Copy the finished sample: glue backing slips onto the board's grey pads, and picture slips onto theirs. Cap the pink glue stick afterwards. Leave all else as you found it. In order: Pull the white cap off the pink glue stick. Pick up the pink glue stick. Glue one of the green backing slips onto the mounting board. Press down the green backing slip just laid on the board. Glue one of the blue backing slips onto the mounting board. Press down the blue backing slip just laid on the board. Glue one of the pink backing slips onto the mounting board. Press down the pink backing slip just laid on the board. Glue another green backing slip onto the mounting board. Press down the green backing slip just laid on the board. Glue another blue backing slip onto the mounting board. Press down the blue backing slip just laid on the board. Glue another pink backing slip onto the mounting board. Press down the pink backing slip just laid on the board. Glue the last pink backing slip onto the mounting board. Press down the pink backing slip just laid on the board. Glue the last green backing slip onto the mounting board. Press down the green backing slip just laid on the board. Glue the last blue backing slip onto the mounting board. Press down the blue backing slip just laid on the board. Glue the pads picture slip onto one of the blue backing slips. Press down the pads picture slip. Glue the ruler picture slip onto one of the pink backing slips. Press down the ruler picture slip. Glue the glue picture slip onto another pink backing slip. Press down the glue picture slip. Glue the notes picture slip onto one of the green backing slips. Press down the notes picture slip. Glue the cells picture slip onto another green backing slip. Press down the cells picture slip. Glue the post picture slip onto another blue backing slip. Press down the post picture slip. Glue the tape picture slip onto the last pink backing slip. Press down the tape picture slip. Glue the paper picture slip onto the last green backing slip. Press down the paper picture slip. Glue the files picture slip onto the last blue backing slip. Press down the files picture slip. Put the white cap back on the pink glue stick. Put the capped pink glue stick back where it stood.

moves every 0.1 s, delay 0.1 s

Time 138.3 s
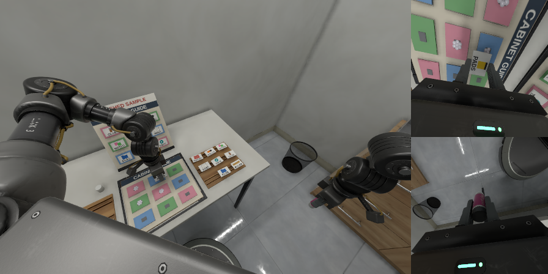C547 R604637293500600500412500452025e647542260 L445652329500600500449500586037e394554337 E516547

L488515500e489508494
L496510500
hold
hold
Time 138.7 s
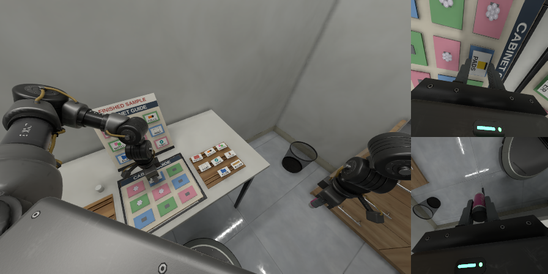C547 R604638293500600500412500452025e647542259 L440657329500600500449500586037e387557333 E516547

hold
L501504501
L502508502
hold
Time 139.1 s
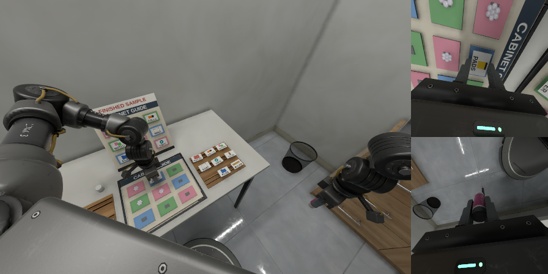C547 R604638293500600500412500452025e647542260 L440658329500600500449500586037e387558333 E516547

L501503501500499499512
hold
hold
hold
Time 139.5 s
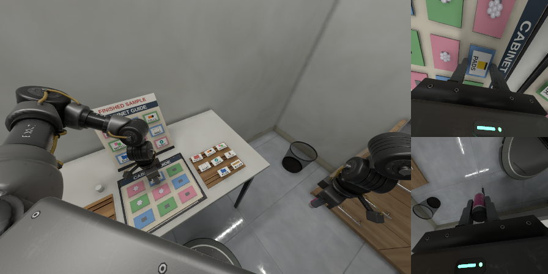C547 R604638293500600500412500452025e647542260 L440659330501600500448500585049e387559333 E516547

L500499499
L501494498
L503489496499501498500
L509489489496501495500
L514492483493500491500
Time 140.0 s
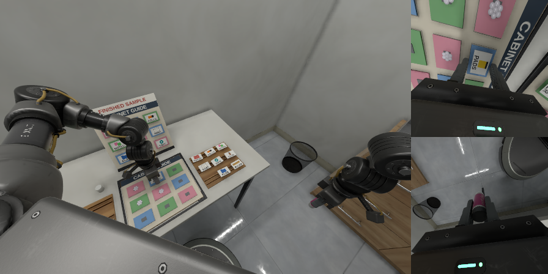C547 R604638293500600500412500452025e647542259 L441657329501600500448501585049e387558333 E516547

L513498484494500492500
L508502491496500494500
L503509496
L502513498
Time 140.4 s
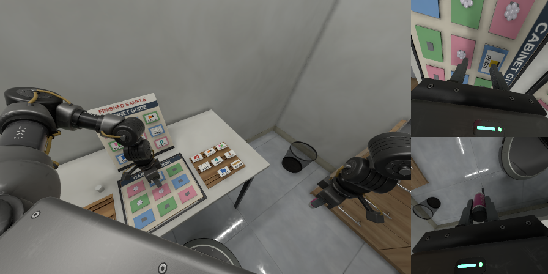C547 R604638293500600500412500452025e647542260 L445656324510599493449511585049e383559331 E516547

L500511499
hold
hold
hold
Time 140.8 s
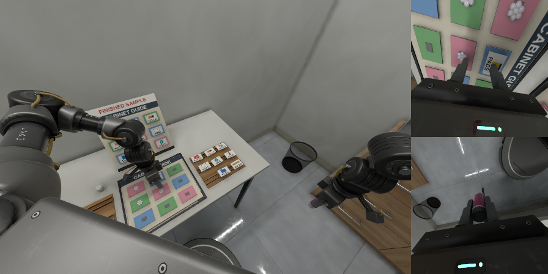C547 R604638293500600501412500452025e647542260 L445658324511599494449511585049e383560331 E516547

L501495500
L504485501
L516479505499500500500
L530481508e529486520
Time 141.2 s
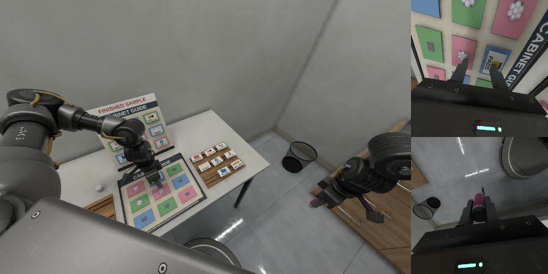C547 R604638293500600500412500452025e647542259 L445656324511599493449512585049e384559331 E516547

R501500499 L545488511501500501500e549489529
L554495514501500502500
L558499516
L559500516501500502500
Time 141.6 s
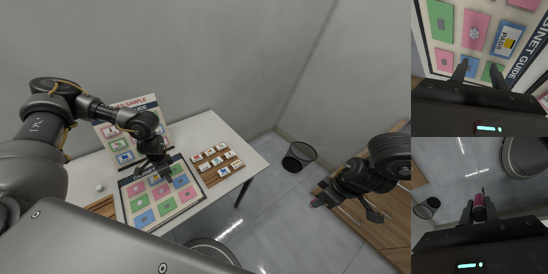C547 R604638293500600500412500452025e647542260 L460651327510599494449510585049e399555340 E516547

L559500515
L559500515501500502500
L559499516501500502500e564499510
L560500516501500502500e565497506
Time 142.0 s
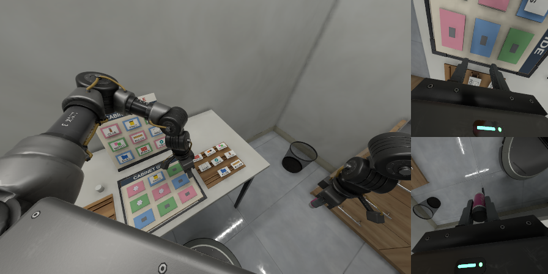C547 R604638293500600500412500452025e647542260 L482651333507600494449509585049e423555347 E516547

L559499516502500501500
L559499516502500501500
L559499515502500501500
L559500515501500502500
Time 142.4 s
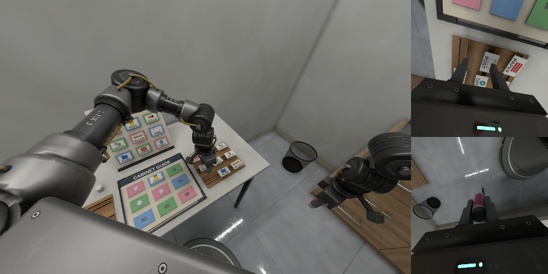C547 R604638293500600500412500452025e647542259 L504650339505600496448506585049e446555348 E516547

L558500515501500502500
L558500516502500502500e562500481
L556502515e561500478
L550504513502500501500
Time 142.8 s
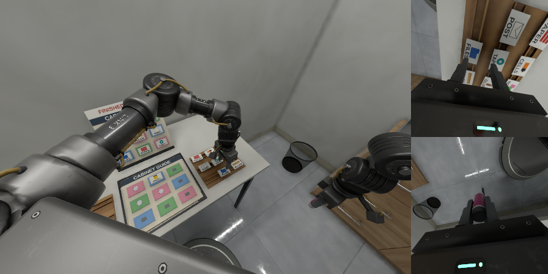C547 R604638293500600500412500452025e647542259 L526651344502600497448504586049e469556343 E516547

L535510509
L519515506
L507514503
hold
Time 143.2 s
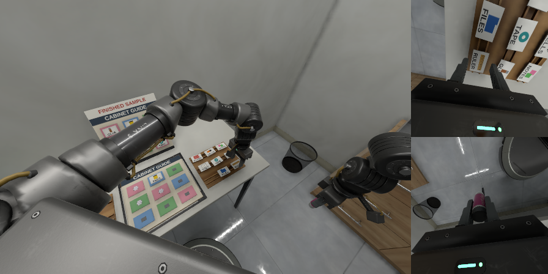C547 R604638293500600500412500452025e646542260 L540654348500600498448502586049e486558335 E516547

hold
hold
hold
L500505500501500500500
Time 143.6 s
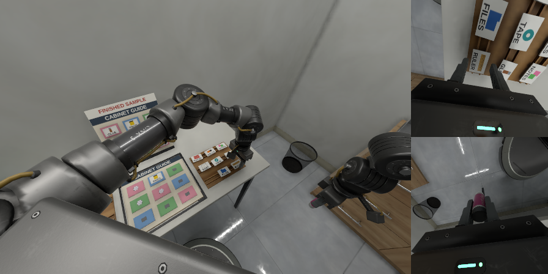C547 R604638293500600500412500452025e647542259 L541655348501600498448502586049e487560335 E516547

L501510500502501501500
L501509500
L501504500
hold
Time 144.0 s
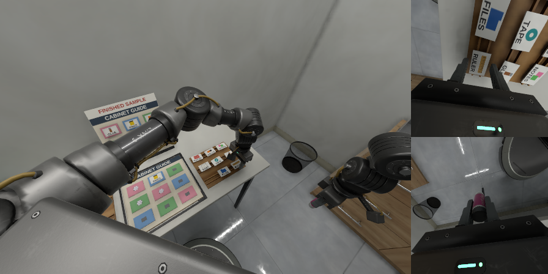C547 R604638293500600500412500452025e647542259 L542658348500600500449500586049e489562334 E516547

hold
hold
hold
L500500500500500500484
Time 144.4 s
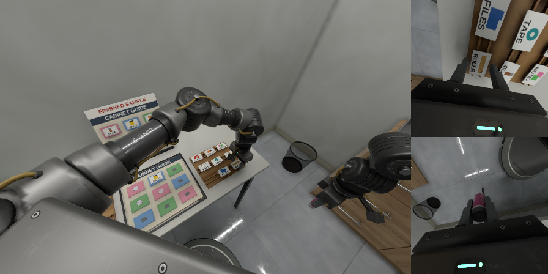C547 R604638293500600500412500452025e647542259 L542658348500600500449500586049e489562334 E516547

hold
hold
hold
L499498500
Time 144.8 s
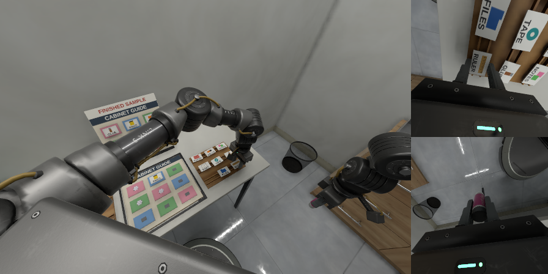C547 R604638293500600500412500452025e647542259 L542658348500600500449500586037e489562334 E516547

L498489499
L494479498
L482478493
L468484488
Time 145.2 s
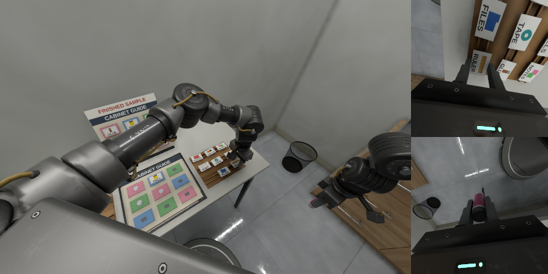C547 R604638293500600500412500452025e647542259 L540653348500600500449500586037e487559335 E516547

L455492483
L447497480e449493521
L444500478
L443500478
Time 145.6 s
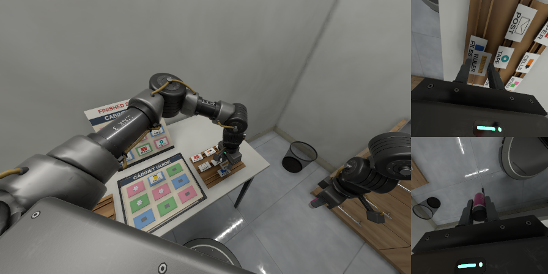C547 R604637293500600500412500452025e647541259 L524650342500600501449500586037e471555342 E516547

L444500478
L444500478
L444501478e454499506
L443500478e454497504
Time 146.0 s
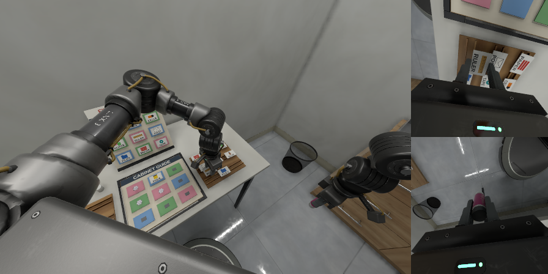C547 R604637293500600500412500452025e647541259 L503650334500600501449500586037e452555347 E516547

L443500478
L444500478
L444500478
L444500478
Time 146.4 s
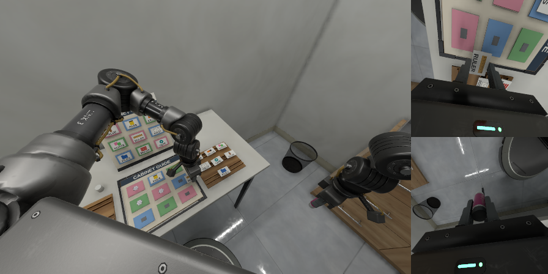C547 R604637293500600500412500452025e647541259 L482650326500600500449500586037e434554348 E516547

L444500478
L444501478500499500500
L448503480e450504486
L454507482e456506485
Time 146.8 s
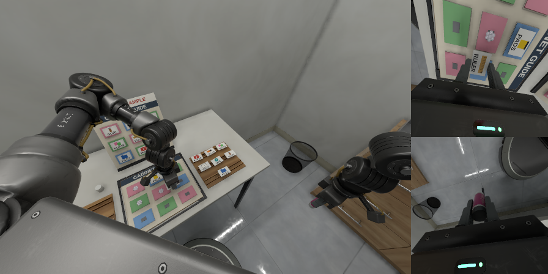C547 R604637293500600500412500452025e647541259 L461650318501600501449500586037e415556346 E516547

L468513488
L482517493
L493513498
hold
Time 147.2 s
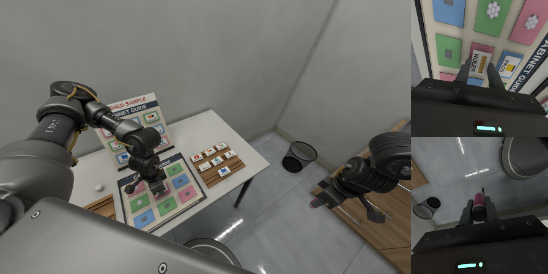C547 R604637293500600500412500452025e647541259 L450655314500600500448500586037e402560341 E516547

L501501500
hold
hold
hold
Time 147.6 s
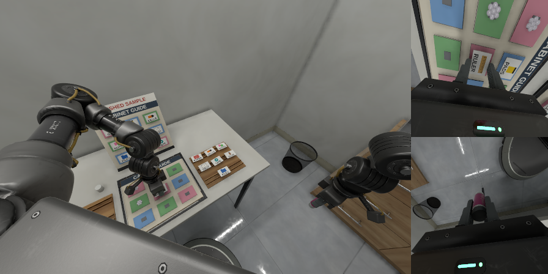C547 R604637293500600500412500452025e647541259 L449656313500600500448500586037e401561341 E516547

L501505500
L501509500500501500500
L501509500
L500504500500501500512
hold
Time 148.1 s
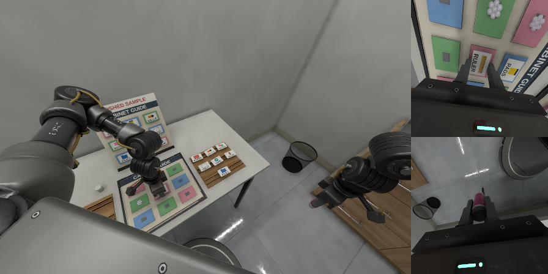C547 R604637293500600500412500452025e647541259 L450658313500600500449500586037e402563340 E516547

hold
hold
L500499500
L501494498499500499500
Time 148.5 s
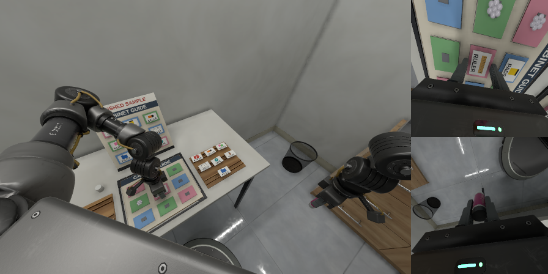C547 R604637293500600500412500452025e647541259 L450659313500600500449500586049e402563340 E516547

L503489496498500498500
L509488489496499495500
L514492484494499492500
L513498484494499492500
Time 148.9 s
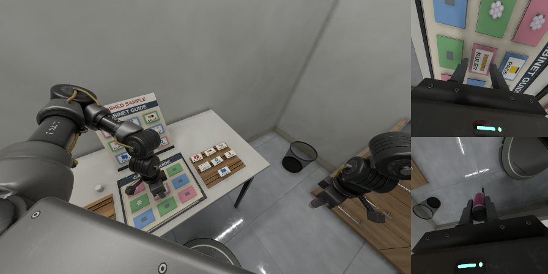C547 R604637293500600500412500452025e647541259 L451656312503600498449503586049e400562340 E516547

L509503490496500494500
L504509495
L501513498499500499500
L500511500
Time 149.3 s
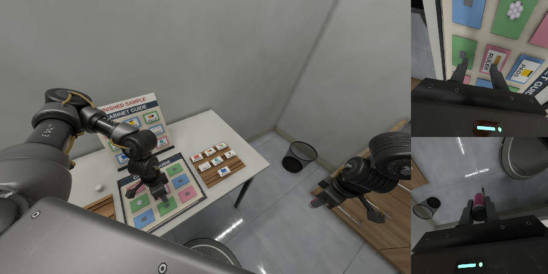C547 R604637293500600500412500452025e647541259 L455656308511599492449512585049e397564338 E516547

hold
L500507500
hold
hold
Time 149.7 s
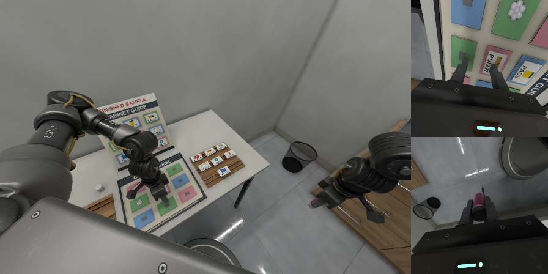C547 R604637293500600501412500452025e647542260 L454657308510599493449511585049e397565339 E516547

L501496500
L503485502
L513479510499500500500
L524481518500501501500
